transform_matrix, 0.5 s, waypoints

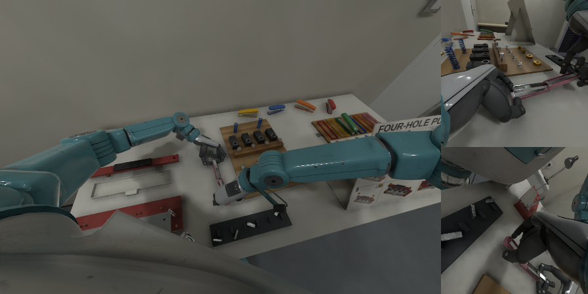R 304 57 31, 14 9 -99, -57 82 -1, 22, tips 15 21 125, 15 72 126, 6 43 74. L 434 146 -1, -59 -40 -70, -57 82 0, 9, tips 18 -30 107, 18 -62 108, 7 -45 63. Base. Camera 153 24 533, 56 20 -80, 33 -94 0
right matrix: -0.810 -0.569 0.144 0.304 -0.562 0.822 0.089 0.057 -0.169 -0.008 -0.986 0.031; gripper: 0.022; thumb: 0.015 0.021 0.125; index: 0.015 0.072 0.126; middle: 0.006 0.043 0.074
left matrix: -0.579 -0.567 -0.586 0.434 -0.399 0.824 -0.403 0.146 0.711 0.001 -0.703 -0.001; gripper: 0.009; thumb: 0.018 -0.030 0.107; index: 0.018 -0.062 0.108; middle: 0.007 -0.045 0.063
base: 0.000 0.000 0.000

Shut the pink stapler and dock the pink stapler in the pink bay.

right matrix: -0.810 -0.568 0.145 0.304 -0.560 0.823 0.091 0.057 -0.171 -0.008 -0.985 0.029; gripper: 0.014; thumb: 0.015 0.027 0.125; index: 0.015 0.066 0.126; middle: 0.006 0.044 0.074
left matrix: -0.577 -0.568 -0.587 0.434 -0.401 0.823 -0.402 0.146 0.712 0.003 -0.703 -0.003; gripper: 0.000; thumb: 0.018 -0.038 0.102; index: 0.020 -0.052 0.103
